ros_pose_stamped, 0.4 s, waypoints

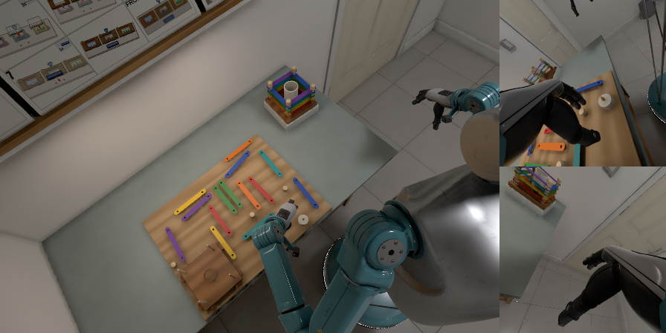R 414 -227 169, 0 0 -100, 100 0 0, 96, tips 15 -12 123, 21 106 124, 4 106 125. L 248 353 77, 3 -2 -100, -72 70 -4, 60, tips 15 -10 125, 21 -84 126, 4 -85 125. Base. Camera -4 452 1070, 45 -4 -89, -31 -94 -12
right_pose: {position: {x: 0.4143, y: -0.2273, z: 0.1687}, orientation: {x: -0.707, y: -0.707, z: 0.001, w: 0.001}}
right_gripper: {position: 0.0960}
right_thumb: {thumb_x: 0.0151, thumb_y: -0.0119, thumb_z: 0.1231}
right_index: {index_x: 0.0212, index_y: 0.1056, index_z: 0.1243}
right_middle: {middle_x: 0.0041, middle_y: 0.1062, middle_z: 0.1253}
left_pose: {position: {x: 0.2484, y: 0.3525, z: 0.0772}, orientation: {x: -0.389, y: 0.921, z: -0.016, w: 0.010}}
left_gripper: {position: 0.0596}
left_thumb: {thumb_x: 0.0152, thumb_y: -0.0097, thumb_z: 0.1247}
left_index: {index_x: 0.0211, index_y: -0.0839, index_z: 0.1257}
left_middle: {middle_x: 0.0042, middle_y: -0.0846, middle_z: 0.1253}
base: {forward: 0.0000, left: 0.0000, turn_left: 0.000}

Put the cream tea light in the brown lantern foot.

right_pose: {position: {x: 0.4142, y: -0.2274, z: 0.1687}, orientation: {x: -0.707, y: -0.707, z: 0.000, w: 0.000}}
left_pose: {position: {x: 0.2479, y: 0.3470, z: 0.0686}, orientation: {x: -0.369, y: 0.929, z: -0.017, w: 0.009}}
left_gripper: {position: 0.0597}
left_thumb: {thumb_x: 0.0153, thumb_y: -0.0093, thumb_z: 0.1247}
left_index: {index_x: 0.0211, index_y: -0.0841, index_z: 0.1257}
left_middle: {middle_x: 0.0042, middle_y: -0.0840, middle_z: 0.1253}
